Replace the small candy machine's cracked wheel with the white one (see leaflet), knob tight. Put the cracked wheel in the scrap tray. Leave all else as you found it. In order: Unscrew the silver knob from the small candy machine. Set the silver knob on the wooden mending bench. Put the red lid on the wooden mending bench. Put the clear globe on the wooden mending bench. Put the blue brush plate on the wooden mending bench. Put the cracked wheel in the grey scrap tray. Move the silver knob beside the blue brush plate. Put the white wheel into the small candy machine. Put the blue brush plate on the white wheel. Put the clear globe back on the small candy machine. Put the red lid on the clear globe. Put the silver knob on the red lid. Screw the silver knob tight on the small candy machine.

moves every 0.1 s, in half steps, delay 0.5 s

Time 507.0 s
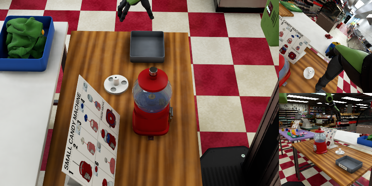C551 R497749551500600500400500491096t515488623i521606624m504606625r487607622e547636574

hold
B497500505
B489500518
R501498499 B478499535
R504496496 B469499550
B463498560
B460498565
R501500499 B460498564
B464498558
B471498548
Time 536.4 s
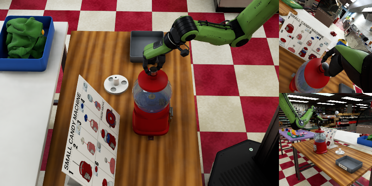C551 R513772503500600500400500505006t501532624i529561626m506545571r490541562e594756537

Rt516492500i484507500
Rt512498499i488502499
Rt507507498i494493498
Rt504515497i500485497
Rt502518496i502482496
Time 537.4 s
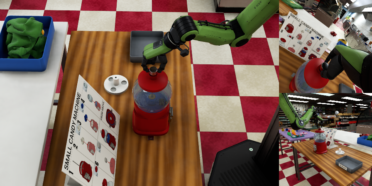C551 R513772503501600500400501505016t515525624i515568625m506545571r490541562e594756537

Rt499520497
Rt501521497i502482495
Rt503520497i499482495
Rt504520497
Rt497501500i504499500
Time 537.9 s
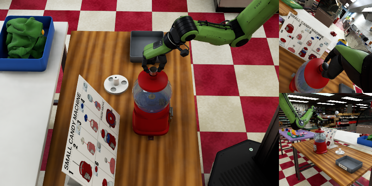C551 R513772503500600500400500505014t510526624i518566625m506545571r490541562e594756537

Rt496498500i505502500
Rt497496500i503503500
Rt502494500i497506500
Rt510491500i490508500
Rt516492500i485508500
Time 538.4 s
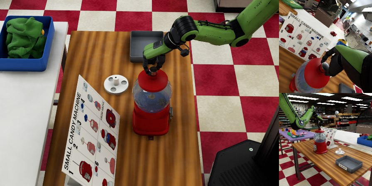C551 R513772503500600500400500505005t500533624i529561625m506545571r490541562e594756537

Rt515495500i486504500
Rt509503499i492497499
Rt504512498i498487498
Rt502518496i501482496
Rt498517496i502483496
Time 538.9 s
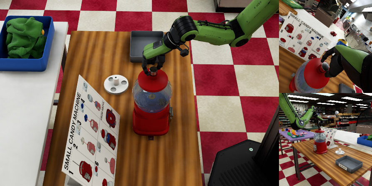C551 R513772503501600500400501505014t500527624i529567626m506545571r490541562e594756537

Ri503483495
Rt498517496i504483495
Rt498518496i505483495
Rt497519496i504482495
Rt498520496i504482495
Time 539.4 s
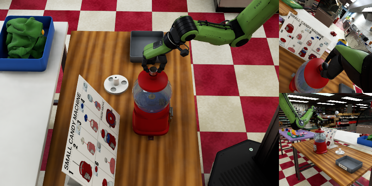C551 R513772503500600500400500505015t514525624i515567625m506545571r490541562e594756537

Rt500521497i502481495
Rt501521497i500481495
Rt504520497i498482494
Rt497502500i503498500
Rt496499500i504501500
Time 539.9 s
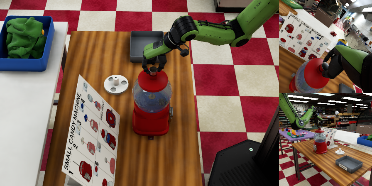C551 R513772503500600500400500505013t508527624i522566626m506545571r490541562e594756537

Rt496497500i503503500
Rt500495500i500505500
Rt507492500i493508500
Rt515491500i486508500
Rt517493500i485506500
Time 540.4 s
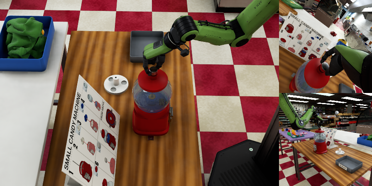C551 R513772503500600500400500505005t498533624i531561626m506545571r490541562e594756537

Rt512499500i490500500
Rt506509498i496491498
Rt502517497i500483497
Rt501518496i501482496
Rt498517496i503483496
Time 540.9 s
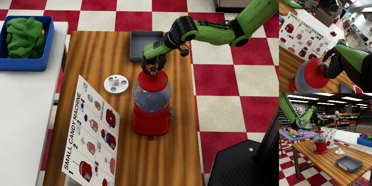C551 R513772503501600500400501505019t507524624i523570626m506545571r490541562e594756537

Rt497517496
Ri504483495
Rt498518496i504483494
Rt498520496i504482494
Rt498521496i503482494
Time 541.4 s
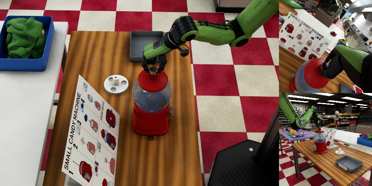C551 R513772503500600500400500505015t514526624i515567626m506545571r490541562e594756537

Rt500521497i501482495
Rt502521497i499481495
hold
Rt505510499i498490497
Rt499502500i501498499
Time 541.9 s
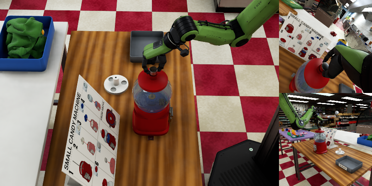C551 R513772503500600500400500505012t507527624i523565625m506545571r490541562e594756537

Rt496497500i504503500
Rt498496500i501505500
Rt505493500i495508500
Rt512491500i487509500
Rt516492500i484507500
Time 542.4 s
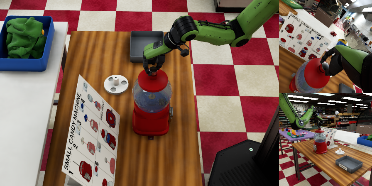C551 R513772503501600500400501505004t500533624i531560625m506545571r490541562e594756537

Rt498501500i501499500
Rt502500500i499500500m500499502r500499502
Rt505499500i496501500m500499504r500499504
hold
hold
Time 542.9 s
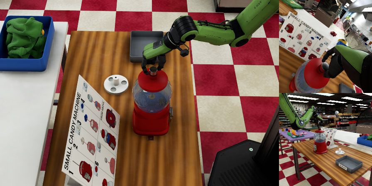C551 R513772503501600500400501505018t506524624i524570625m506545571r490541562e594756537

Rt502507500i498496500
Rt501506500i499495500
Rt500506500i499495500
Rt500500499i500494500
Rt500506499i500495499m500500499
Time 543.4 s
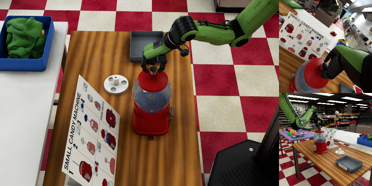C551 R513772503501600500400501505021t514522625i517572626m506544574r490540566e594756537

Rt501510498i501491498m500500497r500500497
Rt501513497i501490497
Rm500500497r500500497
Rt501513497i501489497m500500497r500500497
Rm500500497
Rm500500497r500500497
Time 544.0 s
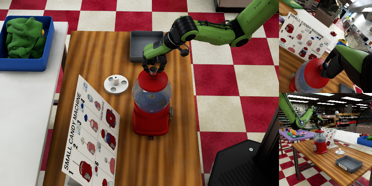C551 R513772503500600500400500505016t515525625i515568626m507544574r490540566e594756537

hold
Ri502489497m500500497r500501497
hold
Rm500500497r500501498
hold
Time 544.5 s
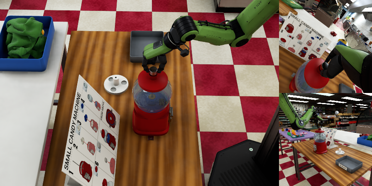C551 R513772503500600500400501505014t515526625i515567626m507544570r490540562e594756537

Rm500501497r500501498
hold
hold
hold
hold
hold
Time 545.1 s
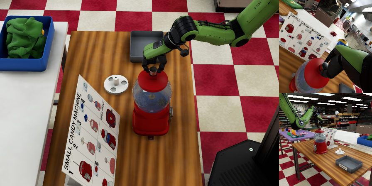C551 R513772503501600500400501505014t515526625i515567625m507544565r490542557e594756537

hold
Rt501505499i501495499m500500501r500500501
Rt500496500i500504500m500500502r500499502
Rt500495500i500505500m500500503r500499503
Ri499504500m500500503
Rt501498500r500500502
Rt502500500m500500502
Rt502501500i500499500r500500502
Rt501506499i500494499m500500502
Rt500511498i501488498
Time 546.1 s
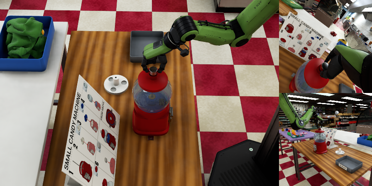C551 R513772503500600500400500505020t515522625i515571625m507545565r490541558e594756537

Rt500515498i502486498
Rt497513498i502487498
Rr500500501
Rt496513497i504488497
Rt495513497i505487496m500500501
Rt495515497i506486496
Rt495516498i505486497
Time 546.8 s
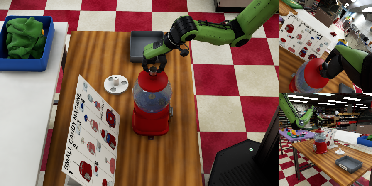C551 R513772503500600500400500505015t516525624i515567625m507545568r490541561e594756537

Rt496517498i504485497
Rt498518498i502485496
Ri500485496
Rt496503500i503498500
Rt495500500i503501500
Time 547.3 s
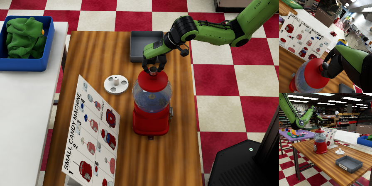C551 R513772503500600500400500505014t511526625i519566626m507545569r490541562e594756537

Rt496498500i503503500
Rt502495500i499505500
Rt510492500i491508500
Rt517491500i484509500
Rt517493500i484506500
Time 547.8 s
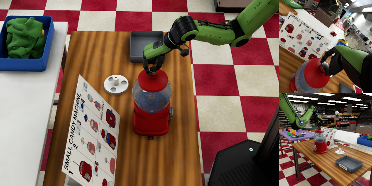C551 R513772503501600500400501505005t500532625i531560625m507545569r490541562e594756537

Rt511500499i491499499
Rt505508499i497491499
Rt501514498i501486498
Rt498513498i502487498
Rt497512497i502488497
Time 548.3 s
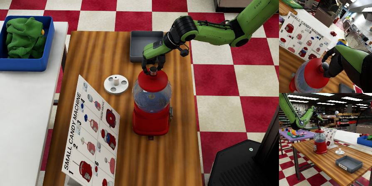C551 R513772503501600500400501505015t503526625i527568626m507545569r490541562e594756537

Rt497512497i503488497
Rt496513497i504487496
Rt495514497i505487496
Rt495515498i505486497
Rt496517498i505486497
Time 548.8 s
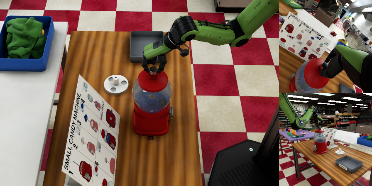C551 R513772503500600500400500505015t516526625i515567626m507545569r490541562e594756537

Rt497517498i503485497
Rt500517498i501485496
Rt496504500i503497500
Rt495501500i503500500
Rt495499500i504502500
